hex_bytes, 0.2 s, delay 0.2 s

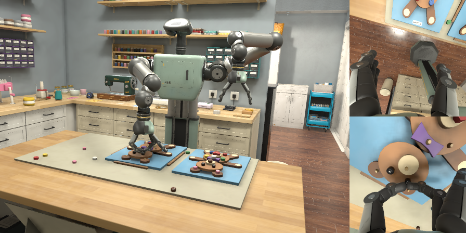R -123 409 1239, 1 100 0, 94 -1 35, 0, tips 0 -11 129, 23 102 130, 0 5 131, -23 98 133. L 311 191 1459, 0 100 0, -98 0 21, 126, tips 0 76 145, 23 -74 147, 0 -74 147, -23 -74 147. Base. Camera 1324, 1 19 98, 100 -4 0

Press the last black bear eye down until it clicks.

808805855800800800FEC80080F7FA8008008008008008008008008007FC8007FE800800800000800800800800800800800800800800800800800800800
